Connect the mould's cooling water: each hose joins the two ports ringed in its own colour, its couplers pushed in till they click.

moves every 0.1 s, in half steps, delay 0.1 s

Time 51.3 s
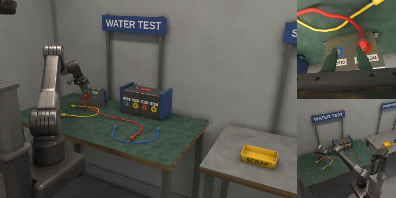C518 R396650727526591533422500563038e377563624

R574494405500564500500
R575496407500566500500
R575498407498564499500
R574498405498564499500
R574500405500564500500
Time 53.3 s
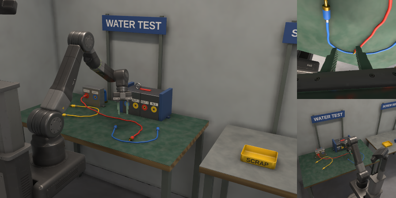C518 R470653629504591458600500510038e420542599

R560534420498562499500
R557536423498556499500
R546532437500540500500
R534524453501522498500
R517512475500508497500
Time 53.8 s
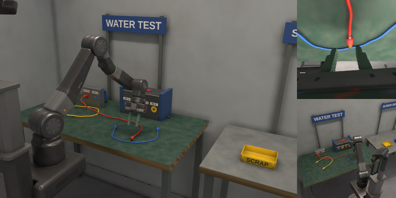C518 R485662611483591461593501463038e438546593

R505502491498502499500
hold
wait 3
R497498500
R494498501
hold
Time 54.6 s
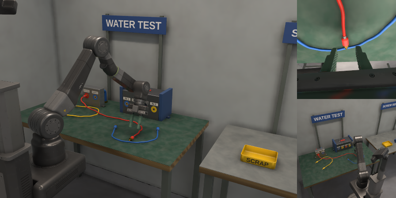C518 R486663609483590461592500461038e440547592

hold
hold
R495518491
R491538483502498501500
R489552479
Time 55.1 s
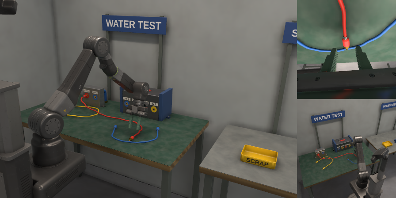C518 R485664608483590461592500461038e440548593

R487554477
R488544480501498498500
R491530485
R495516491
hold
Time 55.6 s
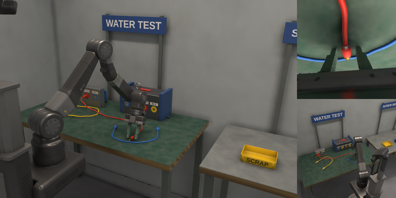C518 R483677603484591461593500462038e443551595

hold
R498498499500500500462
hold
hold
hold
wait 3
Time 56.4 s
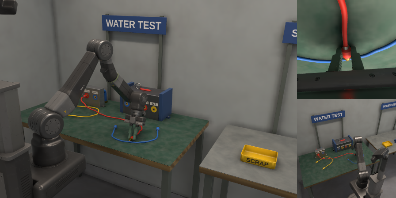C518 R483677603484591461593501462017e443552595

hold
R499476507
R499456514500496500500
R498448516500478500500
R496450518500460500500
R492452519500446500500
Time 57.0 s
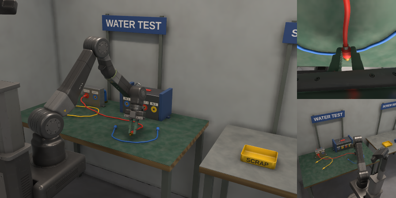C518 R483669606488591460596501473017e440548594

R488458521500438500500
R482466524500436500500
R478474528500438500500
R482484536500438500500
R492492547501436498500
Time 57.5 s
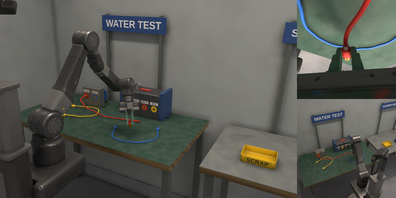C518 R479660613511591459596501528017e428541592

R501494551501436498500
R507496553500436500500
R511498554500438500500
R512500553500438500500
R514500551502436501500
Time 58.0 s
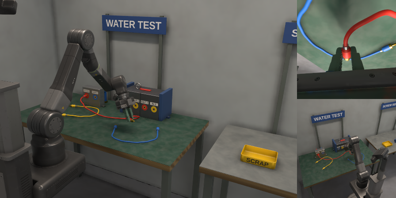C518 R481659627532591473564501577017e421540595

R515500552502436501500
R517500554501436498500
R515500555501436498500
R514500554500436500500
R514500554502438501500
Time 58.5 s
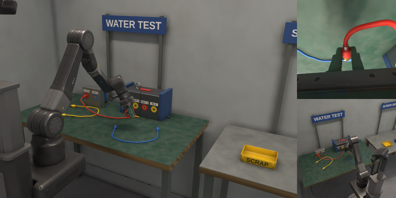C518 R484660640541591493515501599017e420540595

R514500554502436501500
R512500553500436500500
R512500553501436498500
R511500551501436498500
R511500551500436500500
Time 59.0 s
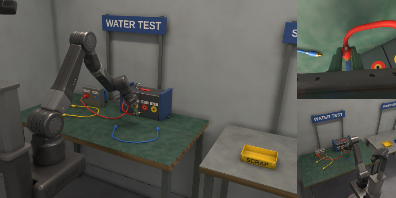C518 R488660656537591520452500588017e423542596

R511500551500436500500
R511500551500438500500
R510500549500444500500
R513500545500464500500
R515500537500482500500
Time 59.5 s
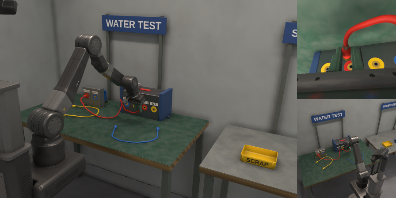C518 R492661670521591536414500551017e429546599

R508500522
hold
hold
hold
hold
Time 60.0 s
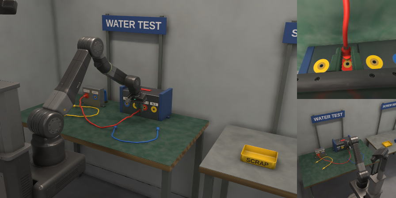C518 R493661675520591537412500547017e431549602

hold
hold
hold
R504496505
R510496513
R511498516
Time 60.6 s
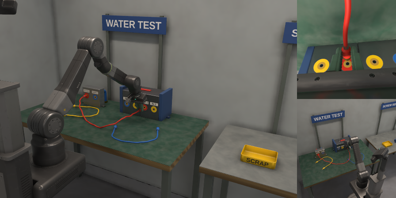C518 R494661675520591537412500548017e431550602

R507498513500498497500
R506498512
R506498515500500500500
R508498519
R511498521
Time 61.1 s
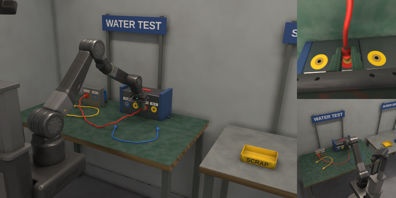C518 R496661679520591536412501547017e432552604

R515498527
R517498531
R515498527
hold
R513498525
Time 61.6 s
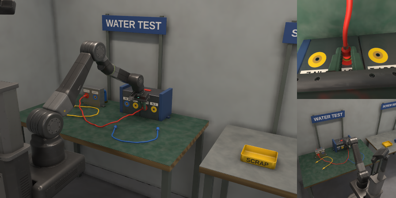C518 R497661681519592534412500547017e434556606

hold
R513498523
R505498509
R496498495
R496498492
hold
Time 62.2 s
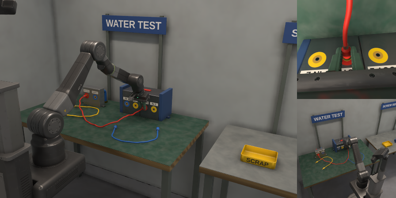C518 R497661682520591536412501547017e433554606

hold
R498498496500500500513
R498498499500500500521
hold
hold
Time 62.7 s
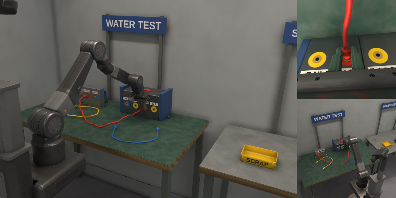C518 R497661682520591537412501547017e433554605

hold
hold
hold
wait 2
R488472493
R471446488502498501500
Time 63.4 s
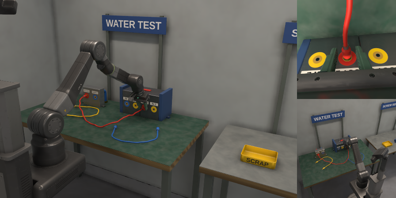C518 R497661681520591536412500547038e433554605

R439442488502492501500
R408458494500484500500
R392474502498472499500
R387484506500460500500
R385492507500448500500
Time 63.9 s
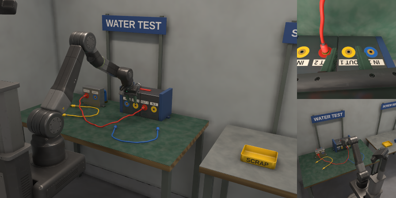C518 R477650680514591539405500532038e422543598

R383496508500440500500
R383498508502438501500
R383500508500436503500
R384498506499436502500
R384498506500436500500
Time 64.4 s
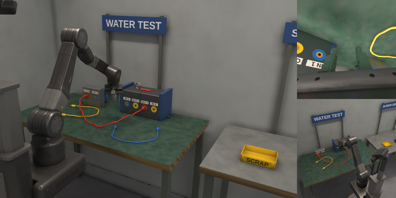C518 R446649682491591541402500478038e413538596

R382498505502436501500
R384500503500436503500
R385502504499436502500
R386504503500436500500
R388510501500436500500
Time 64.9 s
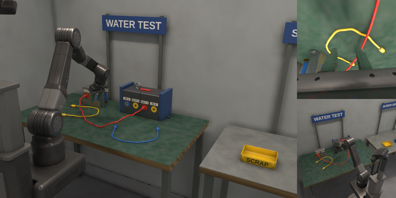C518 R415650684470591529432500427038e405538598

R388514501500438503500
R390522501500440503500
R393528501500444500500
R396536500500454500500
R403540501502464501500
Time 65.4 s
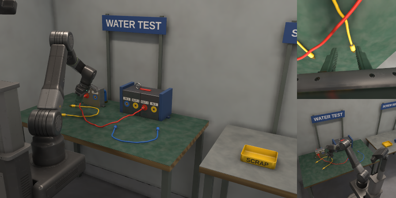C518 R385656684459591508480500402038e394543607

R423536501502478501500
R443528501500488500500
R470514499
R491504498
hold
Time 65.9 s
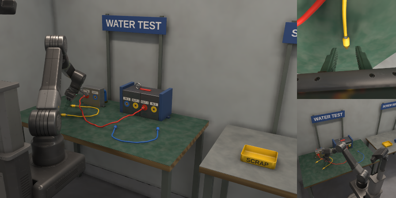C518 R369663685458591502495500400038e385549613

hold
R501498498
hold
R502498497
R504498498
R504498498
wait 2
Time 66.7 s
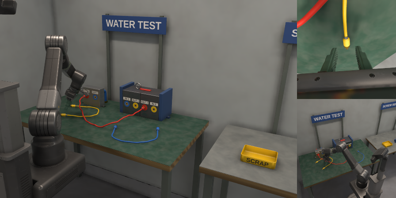C518 R370663685458591502495500400038e385549613

R491518498
R481538498
R476550499502502501500
R474550500
R478542498
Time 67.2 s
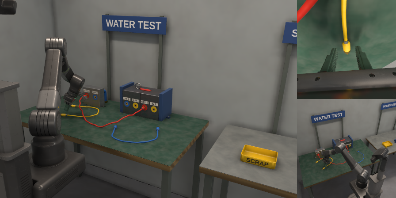C518 R366672685457590503494501400038e383552616

R486530499
R494514498
hold
hold
R501498498500500500462
hold
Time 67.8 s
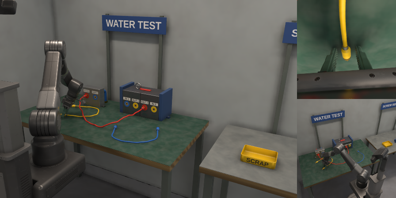C518 R363677685457590503494501400038e381556619

hold
hold
hold
hold
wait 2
R512468491
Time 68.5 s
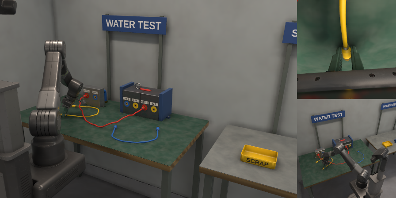C518 R363678685457590503494501400017e381556619

R529438482499502502500
R548426464500508500500
R561436444500514500500
R568450429500522500500
R571464421498530499500
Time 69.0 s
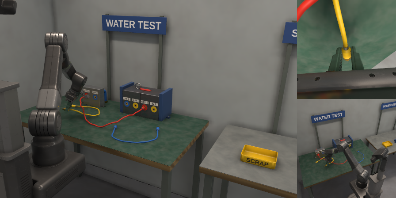C518 R374663676457590507486501401017e387545609

R571476418498536499500
R572482417500542500500
R574484415500544500500
R574484415498544499500
R572484417498542499500
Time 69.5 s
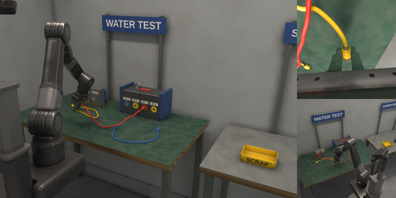C518 R393658655462590521451500413017e395532590

R572486417500542500500
R579486422500544500500
R588486429498544499500
R599490448498544499500
R607492467498544499500
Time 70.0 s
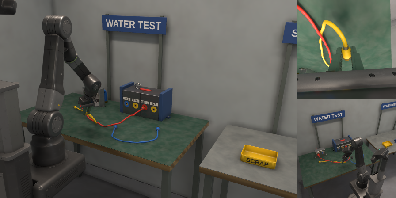C518 R412654636472590533423500436017e401524572

R612496486498544499500
R615496506498542499500
R614500523500542500500
R610502535500544500500
R609502539500544497500
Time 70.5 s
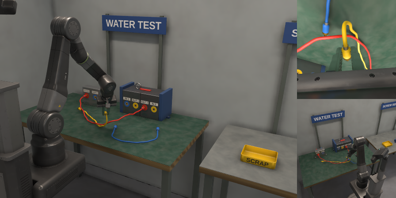C518 R445653635488590542403499475017e411525571

R609500539500544497500
R609500539501544498500
R609502539501544498500
R608502541498544499500
R608502541498544499500
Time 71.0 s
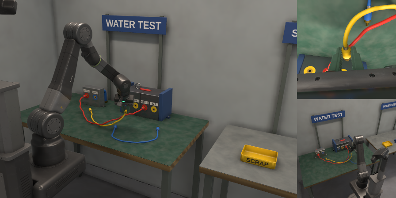C518 R475654646506590542401499515017e422531579

R606504542501540498500
R602506544501534498500
R596514549501524498500
R585520556501516498500
R559526551501510498500
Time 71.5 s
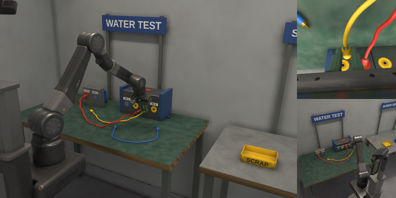C518 R502657658518591538410499544017e434542590

R533522539
R512512520
hold
hold
hold
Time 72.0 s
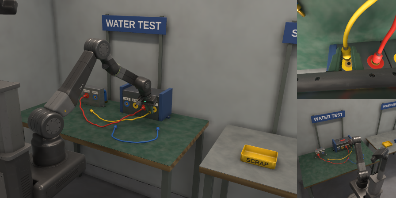C518 R509661665520590538412500547017e440551597

hold
hold
R496498499
R494498501
hold
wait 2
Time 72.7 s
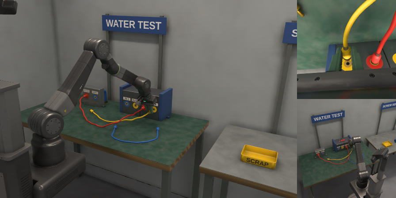C518 R509661666520590538412500547017e439551597

R502498507498500499500
R509498515
R509498517
R507498513
R506498512500500500500
R506498515
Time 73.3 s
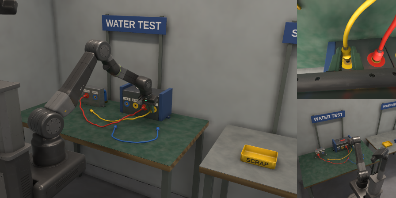C518 R511661669520590537412500547017e440553599

R508498519
R511498521
R514498528
R517498534
hold
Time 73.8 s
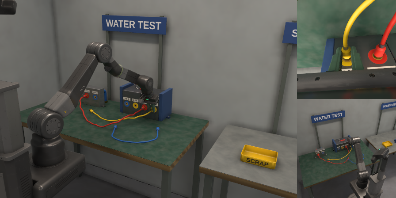C518 R513661673519591536412500547017e442557602

R513498525
hold
hold
R504498508
R496498495
R495498491
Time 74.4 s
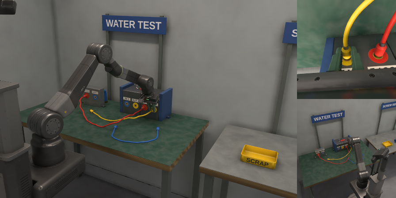C518 R513661673520591536412500547017e442557602

hold
hold
R497498498500500500513
R497498500500500500521
hold
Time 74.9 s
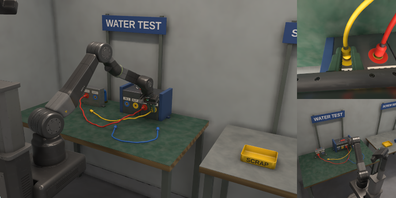C518 R513661673521591537412501547017e442556602

hold
hold
hold
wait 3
R486472495
R469446491
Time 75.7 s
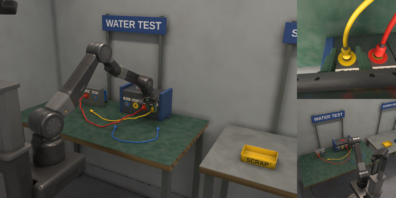C518 R513661673520591537412500547038e441556601

R437440499502494501500
R411456514500486500500
R394472526500478500500
R388484530500470500500
R387494531500462500500
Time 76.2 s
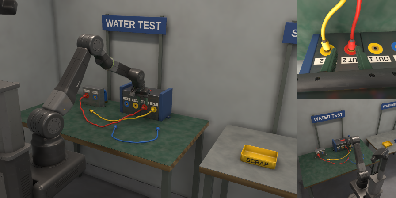C518 R495650675517590539408500539038e430545597

R386498533500456500500
R386498533499452502500
R389496532499452502500
R389500532500452500500
R387502531502452501500
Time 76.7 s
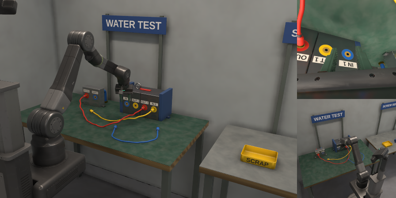C518 R465649684500591542400500500038e419542598

R385506530500452503500
R388510530499454502500
R391520529500456500500
R392526528502458501500
R395536527502464501500
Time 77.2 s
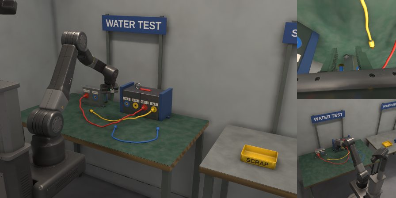C518 R435652692483591538409500458038e410543603

R404542526500472500500
R423542521500482500500
R443534514500490500500
R471518505
hold
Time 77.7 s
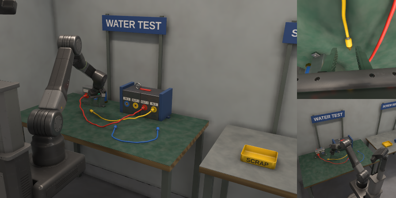C518 R412663699474591533421500438038e402549612

R501498498
hold
hold
hold
R502498497
hold
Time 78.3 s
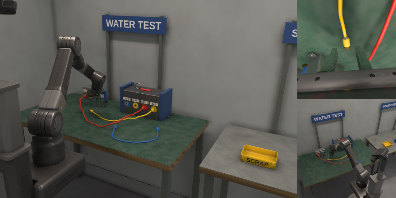C518 R411663699474591533421500438038e401550612

R502498497
hold
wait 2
R495516506505496504500
R489536514508492506500
R485550519508492506500
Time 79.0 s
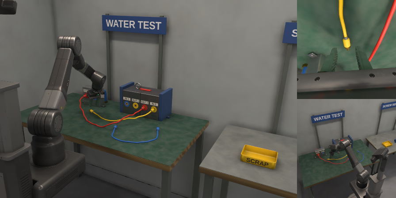C518 R411665700473590534422500437038e402550613

R482550519508494506500
R483542515505496504500
R490528510
R495512504
R498504499
